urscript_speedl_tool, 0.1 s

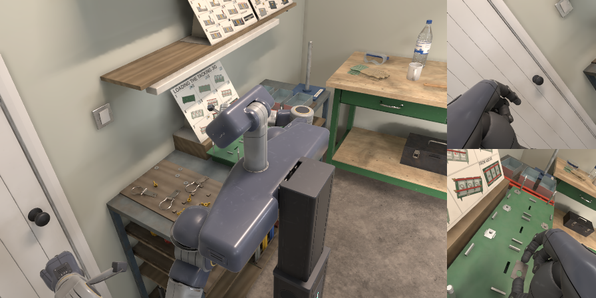R -21 874 1360, -19 97 14, 59 0 81, 15, tips 18 26 107, 18 66 108, 7 45 63, -10 42 56, -22 41 51. L -442 727 528, -31 88 36, 57 48 -66, 51, tips 15 -2 124, 14 -92 125, 6 -44 74, -10 -40 66, -21 -39 59. Base. Camera 1038, -4 57 82, 100 7 0

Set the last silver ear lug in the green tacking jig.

speedl(in_tool([-0.134, 0.193, 0.005, 0.01, 0.00, -0.06]), a=5) # right
rq_move(255) # right
set_thumb([0.000, 0.000, 0.000]) # right
set_index([0.000, 0.000, 0.000]) # right
set_middle([0.000, 0.000, 0.000]) # right
set_ring([0.000, 0.000, 0.000]) # right
set_little([0.000, 0.000, 0.000]) # right
speedl(in_tool([0.000, 0.000, 0.000, 0.00, 0.00, 0.00]), a=5) # left
rq_move(119) # left
set_thumb([0.000, 0.000, 0.000]) # left
set_index([0.000, 0.000, 0.000]) # left
set_middle([0.000, 0.000, 0.000]) # left
set_ring([0.000, 0.000, 0.000]) # left
set_little([0.000, 0.000, 0.000]) # left
set_base([0.000, 0.000, 0.00])
